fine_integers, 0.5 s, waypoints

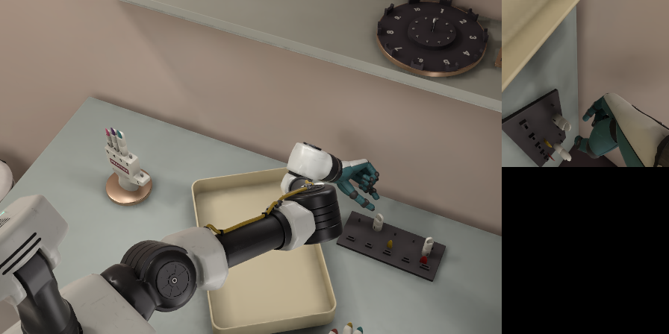R 28 -808 915, -83 -16 -54, 37 -88 -31, 19, tips 15 23 124, 15 70 126, 6 43 74, -10 40 66, -21 39 59. Base. Camera -495 101 2290, 45 -44 -78, -71 -71 -1
2764,-80836,91489,-25739,-7462,14554,1863,1467,2304,12445,1483,6991,12561,634,4344,7425,-992,4023,6569,-2124,3865,5922,0,0,0

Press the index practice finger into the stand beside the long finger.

-10911,-84385,90466,-29158,477,11469,1843,1481,2289,12447,1467,7010,12558,628,4336,7426,-999,4028,6580,-2094,3869,5929,12,3,1
